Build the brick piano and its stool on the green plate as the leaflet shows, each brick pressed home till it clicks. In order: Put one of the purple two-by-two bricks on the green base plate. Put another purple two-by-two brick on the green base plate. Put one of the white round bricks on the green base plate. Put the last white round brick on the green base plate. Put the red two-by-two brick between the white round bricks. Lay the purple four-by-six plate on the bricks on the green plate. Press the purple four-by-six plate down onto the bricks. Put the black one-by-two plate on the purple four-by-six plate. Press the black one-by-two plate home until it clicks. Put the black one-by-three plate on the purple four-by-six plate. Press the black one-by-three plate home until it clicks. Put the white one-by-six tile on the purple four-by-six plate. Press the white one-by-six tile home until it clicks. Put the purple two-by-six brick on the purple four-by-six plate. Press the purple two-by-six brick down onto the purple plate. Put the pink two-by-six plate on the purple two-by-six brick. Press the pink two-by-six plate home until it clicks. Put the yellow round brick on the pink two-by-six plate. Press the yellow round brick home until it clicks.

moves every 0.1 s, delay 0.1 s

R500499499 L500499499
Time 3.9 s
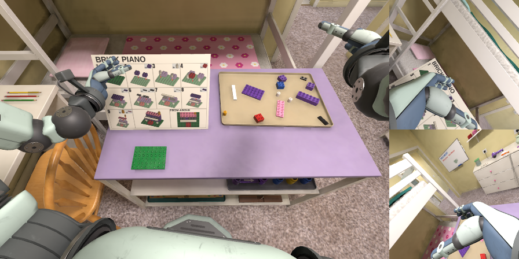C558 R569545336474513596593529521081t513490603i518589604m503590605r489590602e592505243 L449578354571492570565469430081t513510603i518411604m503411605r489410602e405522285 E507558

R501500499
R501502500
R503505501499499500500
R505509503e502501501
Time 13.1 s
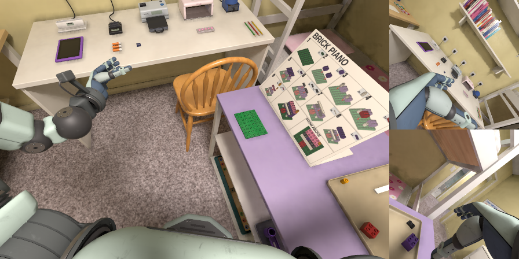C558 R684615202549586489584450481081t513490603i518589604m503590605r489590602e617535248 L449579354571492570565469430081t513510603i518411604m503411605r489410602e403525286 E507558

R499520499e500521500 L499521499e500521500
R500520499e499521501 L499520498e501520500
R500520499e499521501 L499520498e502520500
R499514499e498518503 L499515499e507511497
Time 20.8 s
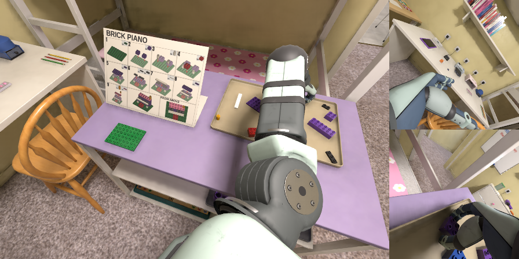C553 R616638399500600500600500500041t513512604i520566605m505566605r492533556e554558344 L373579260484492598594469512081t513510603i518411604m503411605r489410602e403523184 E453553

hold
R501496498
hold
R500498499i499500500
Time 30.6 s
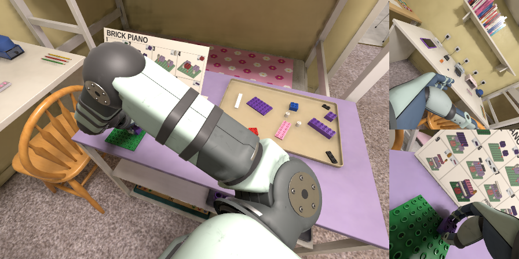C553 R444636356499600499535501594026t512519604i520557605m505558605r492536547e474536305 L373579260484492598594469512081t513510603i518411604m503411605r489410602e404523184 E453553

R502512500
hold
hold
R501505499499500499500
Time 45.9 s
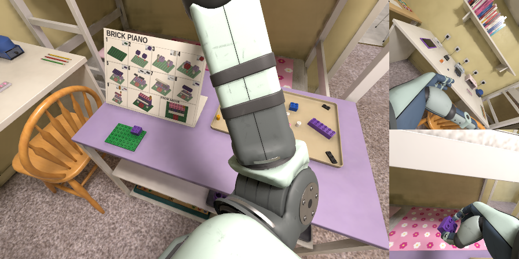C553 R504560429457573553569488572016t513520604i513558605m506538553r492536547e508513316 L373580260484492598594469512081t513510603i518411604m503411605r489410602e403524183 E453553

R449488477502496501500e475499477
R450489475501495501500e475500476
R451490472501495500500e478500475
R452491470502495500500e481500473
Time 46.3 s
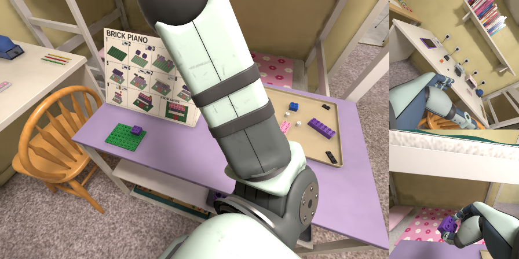C553 R482556419453571552564487576016t513520604i513558605m506538553r492536547e498512306 L373580260484492598594469512081t513510603i518411604m503411605r489410602e404524184 E453553

R453491468502495500500e482500471
R456492466501495500500e487498473
R457492464501495499500e495494474
R459493461501495499500e502492476
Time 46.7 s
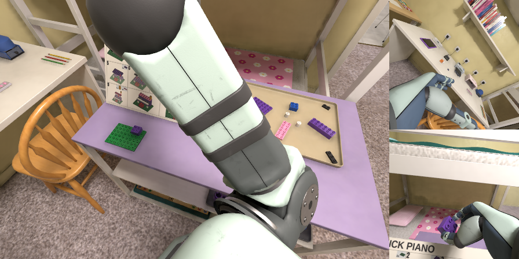C553 R460552404449570550558485580016t513520604i513558605m506538553r492536547e491510291 L373580260484492598594469512081t513510603i518411604m503411605r489410602e404524184 E453553

R461493460502494499500e505491478
R462494458502494499500e506492480
R464495456502494498500e507493481
R466496453502494498500e507494483
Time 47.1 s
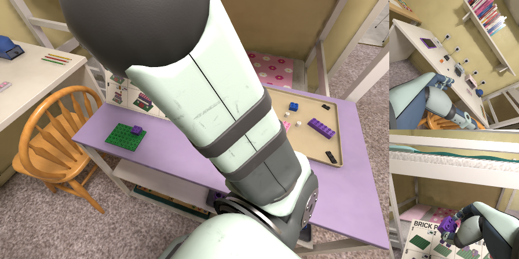C553 R445550388447570548551482584016t513520604i513558605m506538553r492536547e492507284 L373580260484492598594469512081t513510603i518411604m503411605r489410602e403524184 E453553

R469497453502494497500e507494485
R471499451501494496500e505496487
R476510461498496494500e500500497
R483526476494498489500e491506511
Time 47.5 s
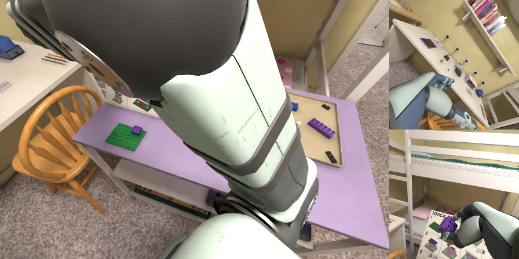C553 R431551367448573544543477588016t513520604i513558605m506538553r492536547e496505277 L373579260484492598594469512081t513510603i518411604m503411605r489410602e404523184 E453553

R490538494490500486500e485511525
R495544505488502485500e482516533
R499547508488502485500e481521536
R500548506488501485500e478524529
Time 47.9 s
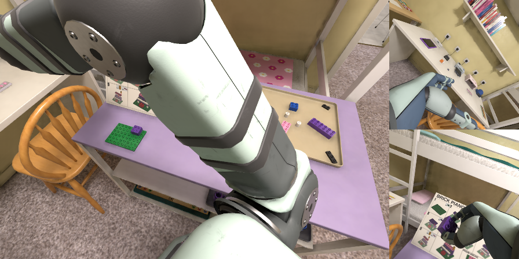C553 R428566365463587534540482590016t513520604i513558605m506538553r492536547e491508285 L373580260484492598594469512081t513510603i518411604m503411605r489410602e404523184 E453553

R500550503487500485500
R499553500487500485500
R498555498487499487500
R497557496488498488500
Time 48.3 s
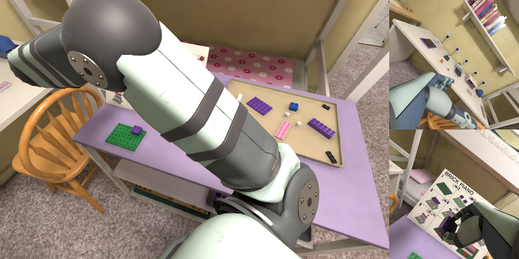C553 R428592365486598514537492593016t513520604i513558605m506538553r492536547e479522296 L373580260484492598594469512081t513510603i518411604m503411605r489410602e404523184 E453553

R499556496490498490500
R499557495492498492500
R501553495494498495500
R502547495496499497500
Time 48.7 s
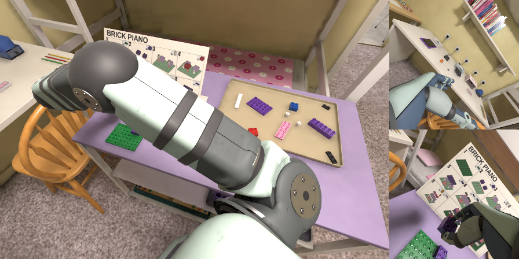C553 R428616363498600502533499594016t513520604i513558605m506538553r492536547e472536301 L373580260484492598594469512081t513510603i518411604m503411605r489410602e404523184 E453553

R503539496498499498500
R502529498499500499500
R502519499
R503511499
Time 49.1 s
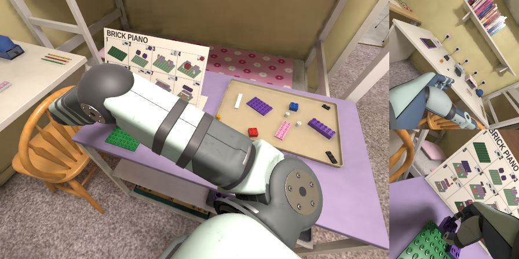C553 R428628362500600499533501594016t513520604i513558605m505538553r492536547e470543303 L373580260484492598594469512081t513510603i518411604m503411605r489410602e404523184 E453553

R502504499
R502501500
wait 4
R503499500
hold
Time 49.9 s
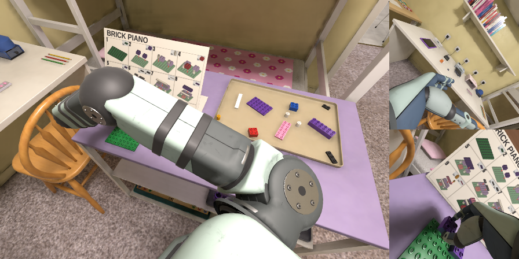C553 R428630361500600499533501594016t513520604i513558605m506538553r492536547e470544303 L373580260484492598594469512081t513510603i518411604m503411605r489410602e404523184 E453553

hold
R502500500
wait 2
R501502499499499499500
R501506498499498499500
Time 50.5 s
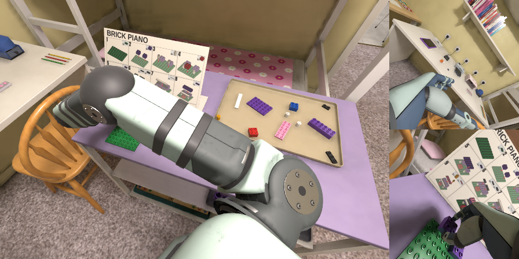C553 R429630361500600499533501594016t513520604i513558605m506538553r492536547e470545303 L373580260484492598594469512081t513510603i518411604m503411605r489410602e404523184 E453553

R501511498t501519494
R502513499
R502509500
hold
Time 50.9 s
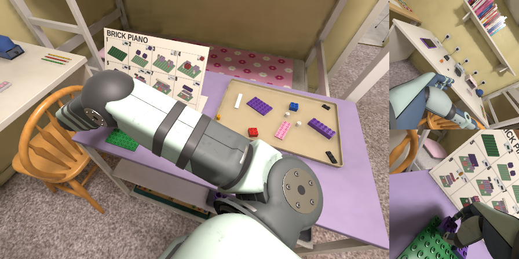C553 R429635361501600498531501595016t513520604i513558605m506538553r492536547e469547304 L373580260484492598594469512081t513510603i518411604m503411605r489410602e404523184 E453553

hold
hold
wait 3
R501501500500501500500
R500502500500502500500
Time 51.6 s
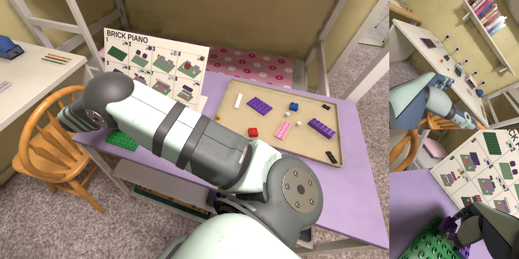C553 R429636361501600499531501595016t513520604i513558605m506538553r492536547e469547304 L373580260484492598594469512081t513510603i518411604m503411605r489410602e404523184 E453553

R500503499
R501502499500501500500
R502502500
R502502500
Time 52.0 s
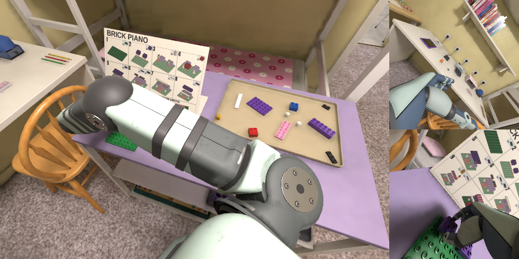C553 R428637361501600499533501594016t513520604i513558605m506538553r492536547e468549304 L373580260484492598594469512081t513510603i518411604m503411605r489410602e404523184 E453553

R502504500
R501506500
R501509500
R502511500
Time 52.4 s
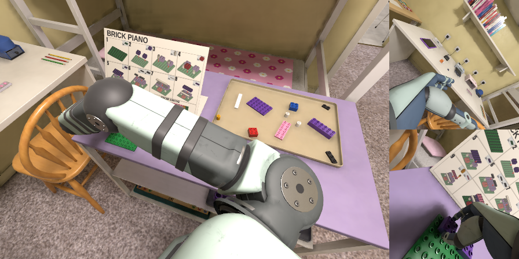C553 R428638361501600499534501594016t512520604i513558605m506538553r492536547e468551304 L373580260484492598594469512081t513510603i518411604m503411605r489410602e403524184 E453553

R502510499
hold
R502504499
R502501499
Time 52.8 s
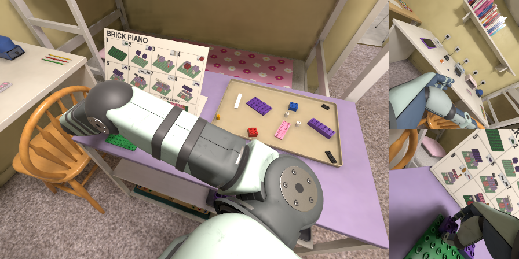C553 R428638362501600499534501594016t512520604i513558605m506538553r492536547e467551305 L373580260484492598594469512081t513510603i518411604m503411605r489410602e403524185 E453553

R502501499
hold
hold
hold
hold
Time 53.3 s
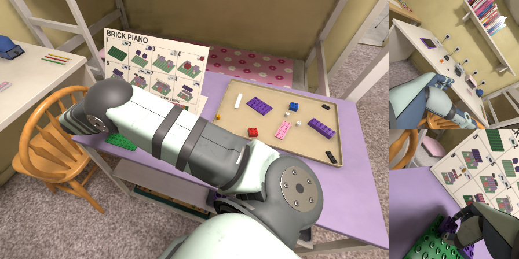C553 R428638361501600499534501594016t512519604i513559605m506538553r492536547e468551304 L373580260484492598594469512081t513510603i518411604m503411605r489410602e404523184 E453553

hold
R501501499t501510498i501491498
R501500499t500499500i500499500
Ri500501500
R502499500t500499500
R502496500
R502491500t500499500i500501500
R502484499501500501500t500496500i500504500
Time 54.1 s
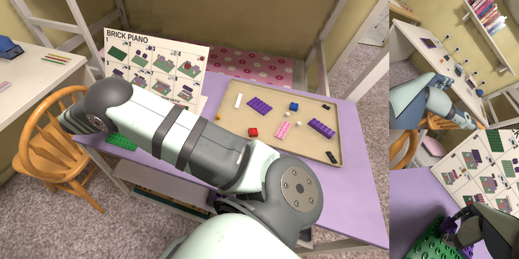C553 R428637361501600499533501594019t512517604i513560605m506538553r492536547e468549304 L373580260484492598594469512081t513510603i518411604m503411605r489410602e404523184 E453553

R502479499
R502485500501500501500m500499502r500499502
R501494500m500499505r500499504
Ri500501500r500498505
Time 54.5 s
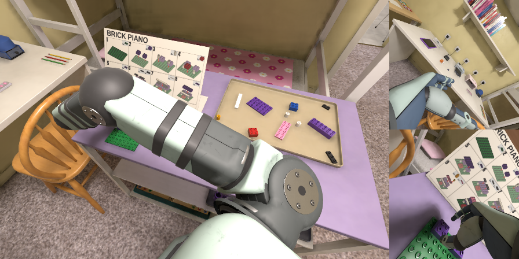C553 R428631361500600500533500594024t512514604i513564605m506537554r492535548e469545303 L373579260484492598594469512081t513510603i518411604m503411605r489410602e404523184 E453553

Rt501500500m500500505r500499505
Rm500500504r500500504
Rt501497501i501504501m500500507
Rt500490502i503512502m499501520
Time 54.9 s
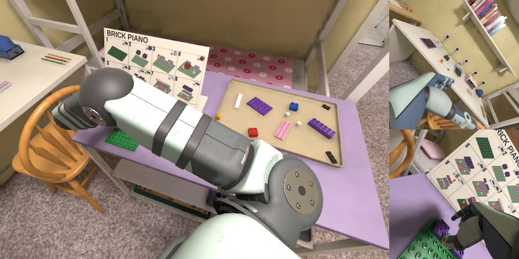C553 R428631361500600500533500594025t513513604i513565605m506536561r492534554e469545303 L373580260484492598594469512081t513510603i518411604m503411605r489410602e404523184 E453553

Rt500482501i504517501m498524539r500500501
Rt500480498i505520498m499544538
Rt500485497i505513497m501546524
Rm502534507
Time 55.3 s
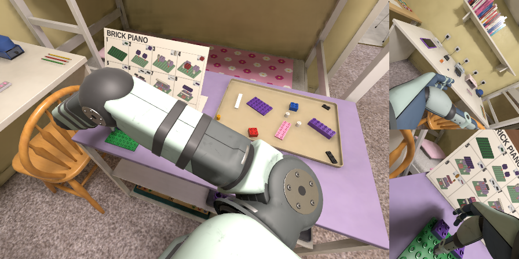C553 R428631361500600500533500594075t513493604i518587605m504573605r492534555e469545303 L373580260484492598594469512081t513510603i518411604m503411605r489410602e404523184 E453553

Rt500497499
Rm500507500
Rt500504501i500498501m500499500
R502492500t500508501i500491501m500495500
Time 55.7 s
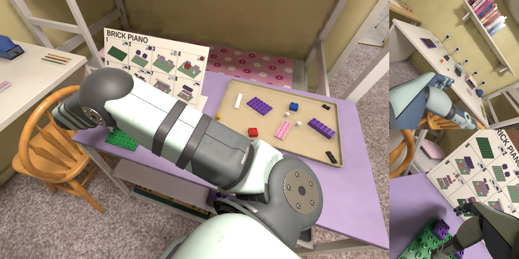C553 R428631361500600500533500594081t513490603i520589604m505589605r492534555e469545303 L373580260484492598594469512081t513510603i518411604m503411605r489410602e404523184 E453553

R502481500t500511501i500488501m500491500
R504467499500499500500t500512501i500487501m500490500
R505455499500498500500t500512500i500489500m500489500
R514451498500497500500t500512500i500489500m500489500
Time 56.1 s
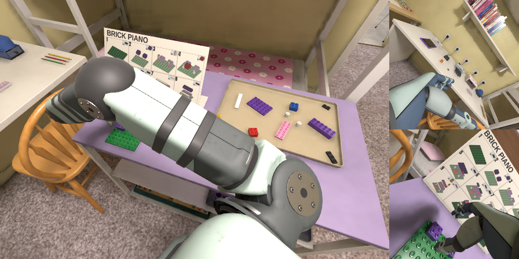C553 R429619361500600500532500595059t513504605i520573606m505577605r492534555e472536301 L373580260484492598594469512081t513510603i518411604m503411605r489410602e404523183 E453553

R524453496500496500500t500511500i500489500m500489500
R538468495500496500500t500511500i500489500m500489500
R551484494500495500500t500509500i500495500m500489500
R557496493499495500500t500503500i500496500m500495500
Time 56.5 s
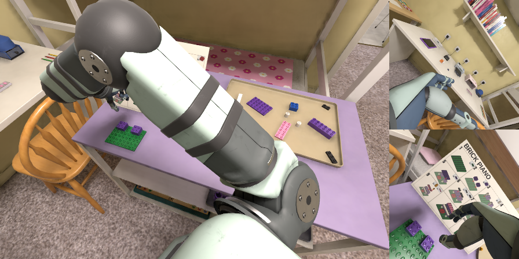C553 R443605359500600501526499597033t513517605i520561605m505563605r492534555e485518300 L373580260485492598594469512081t513510603i518411604m503411605r489410602e404524184 E453553

R558499492499495500500i500499500
R558500492500495500500t500504499i500495499m500497499
R559500493500494500500t500502500i500499500m500498500
R559501494500494499500t500506499i500497500m500496499
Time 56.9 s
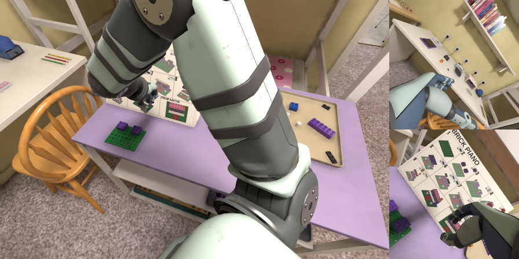C553 R467605356499600500518500598026t513520604i520558605m505559605r492534555e502507301 L373580260485492598594469512081t513510603i518411604m503411605r489410602e404524184 E453553

R560501496500494499500t500499500i500501500m500500501
R560501497500494500500t500499500i500501500m500501500
R559501498499494500500m500501500
R553501498499494500500
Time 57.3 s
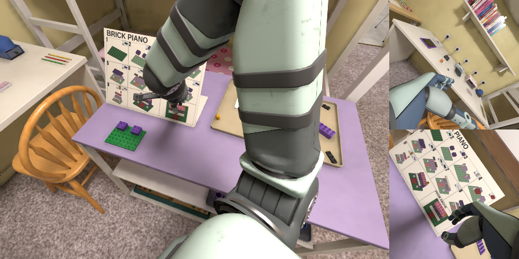C553 R492605355500600500510500600027t513520604i520559605m505559605r492534555e522501303 L373580260485492598594469512081t513510603i518411604m503411605r489410602e403524184 E453553

R544501500500495500500e534496497
R540502500500496499500e504492479
R544501502500495499500e483491470
R551498505500494500500e488494479
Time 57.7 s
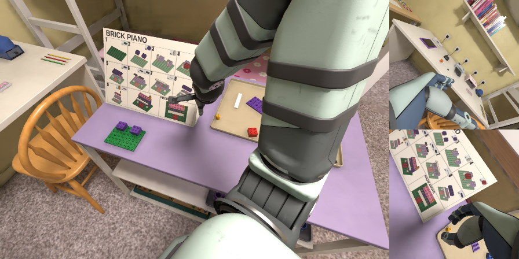C553 R510605355500600500502500600027t513520604i520559605m505559605r492534555e527498296 L373579260484492598594469512081t513510603i518411604m503411605r489410602e403523184 E453553

R557498507500494501500e503498495
R559500508500494500500e515501507
R559501510500494500500e522504514
R558501512500494500500e526506518
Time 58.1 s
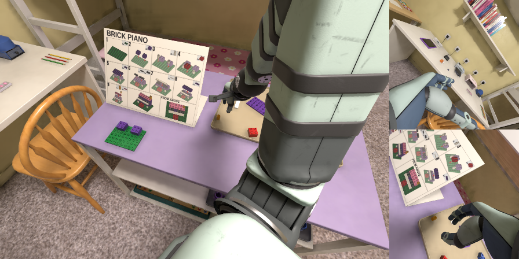C553 R531605358500600500495500600027t513520604i520559605m505559605r492534555e530498296 L373579260485492598594469512081t513510603i518411604m503411605r489410602e403523184 E453553

R557501513500494500500e526509521
R557501514500494500500e522512525
R557501515500494500500e517515529
R557501516500494500500e517519533
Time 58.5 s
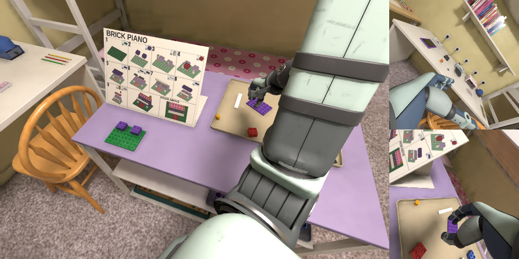C553 R557605365500600500485500599027t513520604i520559605m505559605r492534555e542503307 L373579260485492598594469512081t513510603i518411604m503411605r489410602e403523184 E453553

R556500517500495500500e518523534
R556500518500495500500e521527533
R556501518501496500500e525531532
R555503518501496500500e529536529
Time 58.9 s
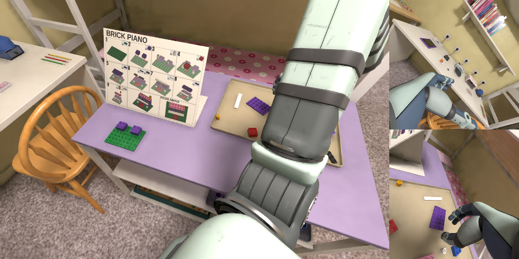C553 R578605372500600500478500597027t513520604i520559605m505559605r492534555e548510318 L373579260485492598594469512081t513510603i518411604m503411605r489410602e403523184 E453553

R546516515501496500500e529541528
R534533511500496500500e528545525
R521542506500497500500e524540518
R510542503501498500500
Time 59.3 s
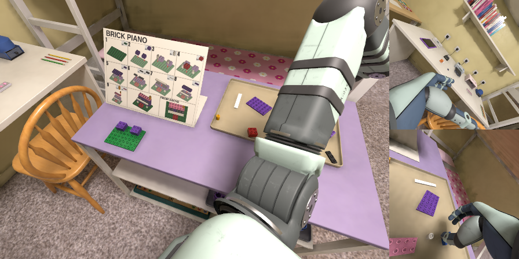C553 R596617378499600499472501596027t513520604i520559605m505559605r492534555e562531331 L373579260485492599594469512081t513510603i518411604m503411605r489410602e403523184 E453553

R503534500
R501526499501499499500
R500516499
R500509499
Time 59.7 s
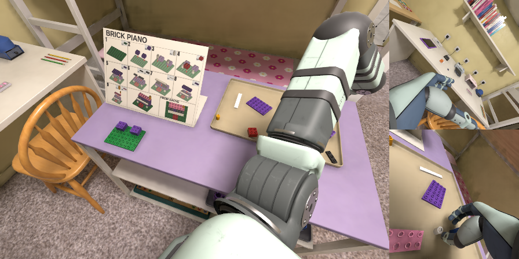C553 R597628379500600500470500595027t513520604i520559605m505559605r492534555e566537332 L373579260484492598594469512081t513510603i518411604m503411605r489410602e403523184 E453553

R500503499
R500501499
hold
hold
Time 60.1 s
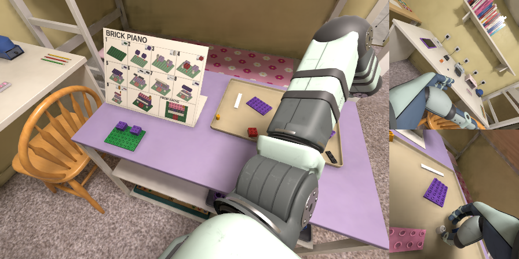C553 R597630379500600500470500595027t513520604i520559605m505559605r492534555e567539333 L373579260484492598594469512081t513510603i518411604m503411605r489410602e403523184 E453553

hold
hold
hold
R499498498
R498498498
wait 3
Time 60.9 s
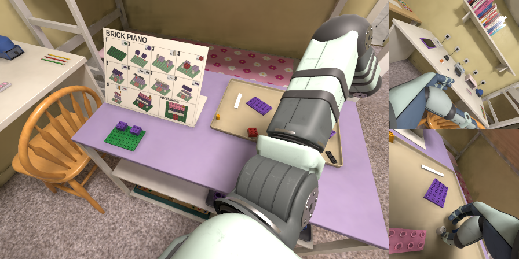C553 R596630378500600500470500595027t513520604i520559605m505559605r492534555e567539333 L373579260484492598594469512081t513510603i518411604m503411605r489410602e403523184 E453553

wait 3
R501507498
R501514497
R501514498
R501510499
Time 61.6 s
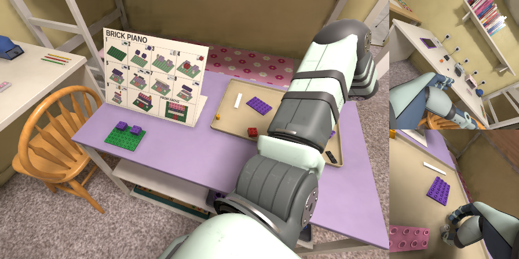C553 R597634378500600500470500595027t513520604i520559605m505559605r492534555e568541333 L373579260484492598594469512081t513510603i518411604m503411605r489410602e403523184 E453553

R501505499e499507504
R500502498e497506505
Re497503503
hold
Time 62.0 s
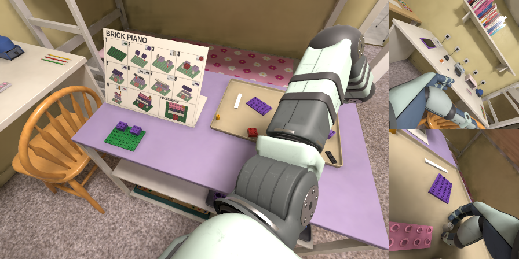C553 R597636378500600500470500595027t513520604i520559605m505559605r492534555e568544335 L373580260484492598594469512081t513510603i518411604m503411605r489410602e403524184 E453553

hold
hold
Rt500503500i500497500m500497500
Rt500505500i500495500m500495500
hold
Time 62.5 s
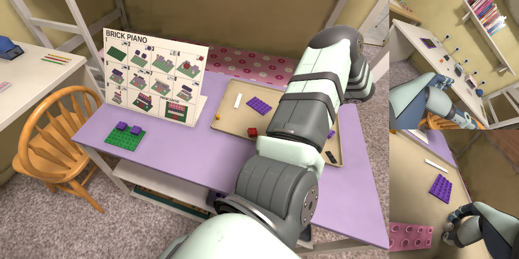C553 R597636378500600500470500595024t513521604i520558605m505558605r492534555e568544335 L373579260484492598594469512081t513510603i518411604m503411605r489410602e403523184 E453553

Rt500504500i500495500m500495500
Rt500504500i500495500m500495500
Rt500504500i500495500m500495500
Rt500504500i500495500m500495500
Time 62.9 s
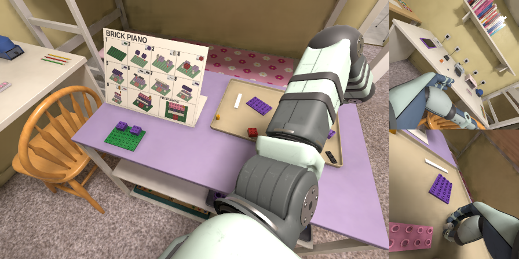C553 R597636378500600500470500595012t513526604i520551605m505551605r492534555e568544335 L373579260484492598594469512081t513510603i518411604m503411605r489410602e403523184 E453553

Rt500499500m500495500
Rt500504499i500498499m500499499
Rt501509497i499497498m500498498r500500498
Rt501512496m500498498
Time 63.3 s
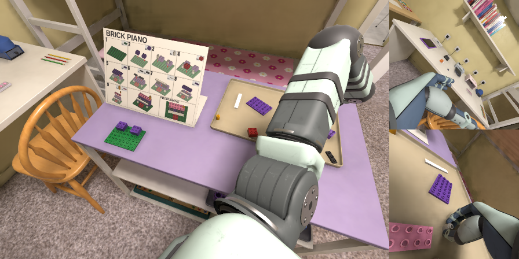C553 R597636378500600500470500595010t513527604i520549605m505549605r492534555e568544335 L373579260484492598594469512081t513510603i518411604m503411605r489410602e403523184 E453553

Ri499497499r500500498
Rt501509497i499495498m500495498r500500498
Rt500508498i499494498r500500498
Rr500500498
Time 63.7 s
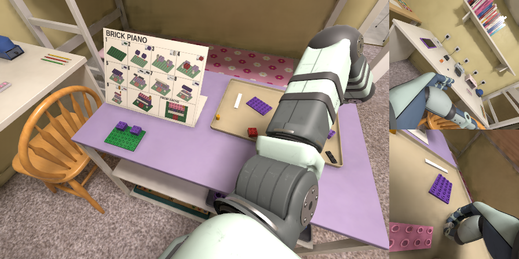C553 R597636378500600500470500595009t513528604i520550605m506550605r492534552e568544335 L373579260484492598594469512081t513510603i518411604m503411605r489410602e403523184 E453553

hold
Ri499495499r500500498
R500497499
R500494499
